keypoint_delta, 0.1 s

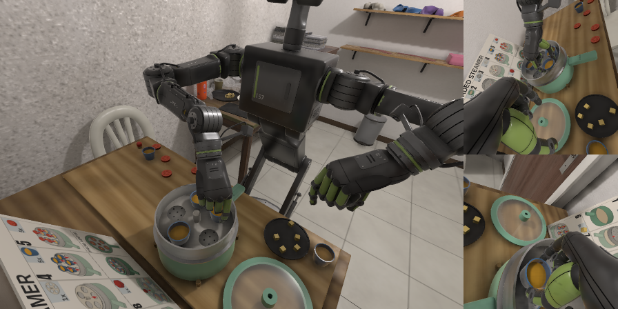R 1 424 346, 0 100 0, 29 0 -96, 28, tips 15 18 124, 15 75 125, 7 45 63, -10 42 56, -22 42 50. L 227 310 284, -1 100 -1, 99 1 -12, 39, tips 15 -10 124, 15 -84 125, 6 -43 74, -10 -40 66, -21 -39 59. Base. Camera 1378, 5 59 81, 100 -8 0

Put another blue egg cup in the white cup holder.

R501504501503501486495501513t500501500i500499500m500500500r500499501l500500500 L500500500496500501505500500t500499500i500500500m500500500r500500500l500500499 B500500500
